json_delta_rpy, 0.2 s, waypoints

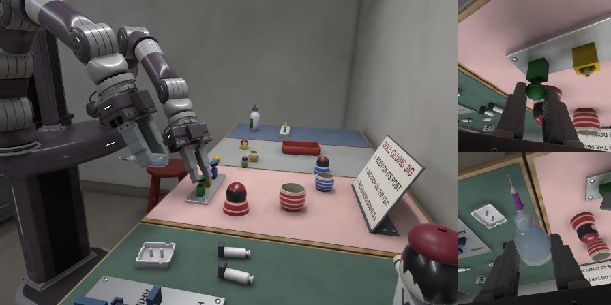R 618 -227 146, 46 8 -88, -18 98 -1, 38. L 630 -82 59, 53 -25 -81, 42 91 0, 23. Base. Camera 995 -635 324, -45 84 -30, 88 47 1

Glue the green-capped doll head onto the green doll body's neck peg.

{"right": {"position": {"x": 0.5, "y": 0.3, "z": -0.6}, "grip": 0.39}, "left": {"position": {"x": 0.2, "y": -0.1, "z": 3.8}, "rotation": {"roll": 0.2, "pitch": 0.1, "yaw": 0.3}, "grip": 0.20}, "base": {"forward": 0.2, "left": -0.2, "turn_left": 0.0}}
